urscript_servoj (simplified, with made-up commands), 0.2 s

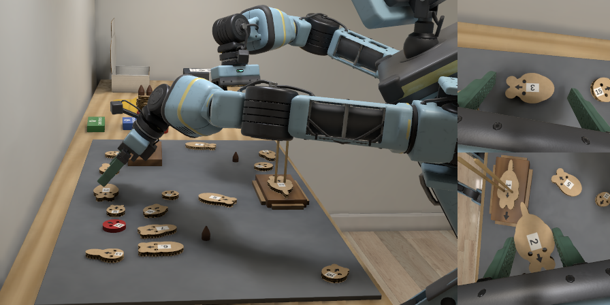R joints 141 26 -98 83 -57 87 -74, 530 -81 176, -19 23 -95, 77 64 0, 56. L joints 125 6 -105 49 -113 60 64, 788 102 66, 62 11 -78, 18 -98 0, 110. Torso joints 328. Base. Camera 272 1290 515, 19 -94 -30, -98 -21 4
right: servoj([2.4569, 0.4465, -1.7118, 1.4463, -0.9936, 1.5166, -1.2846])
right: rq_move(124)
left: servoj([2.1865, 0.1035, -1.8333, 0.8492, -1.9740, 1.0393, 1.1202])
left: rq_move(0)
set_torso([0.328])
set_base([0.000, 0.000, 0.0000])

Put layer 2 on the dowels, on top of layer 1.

right: servoj([2.5644, 0.4990, -1.7099, 1.6128, -0.9492, 1.4278, -0.8994])
right: rq_move(146)
left: servoj([2.1880, 0.1044, -1.8333, 0.8512, -1.9741, 1.0405, 1.1211])
